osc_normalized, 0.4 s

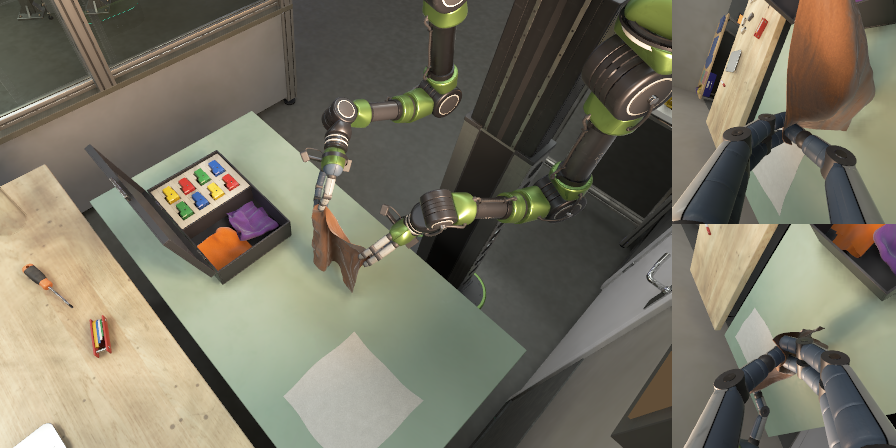R 477 -165 1148, 57 28 -78, -44 -70 -57, 0, tips 0 -5 146, 12 4 147, -12 4 147. L 474 7 1092, 77 -26 -58, -63 -30 -71, 0, tips 0 8 146, 12 -1 148, -12 -4 148. Base. Camera 928 346 2084, -39 -39 -83, -74 67 3

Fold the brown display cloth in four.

[-0.027, -0.028, -0.025, 0.247, 0.174, -0.354, 1.00, 0.000, 0.000, 0.000, 0.000, 0.000, 0.000, 0.000, 0.000, 0.000, -0.019, 0.000, 0.111, 0.146, -0.040, -0.122, 1.00, 0.000, 0.000, 0.000, 0.000, 0.000, 0.000, 0.000, 0.000, 0.000, 0.000, 0.000, 0.000]
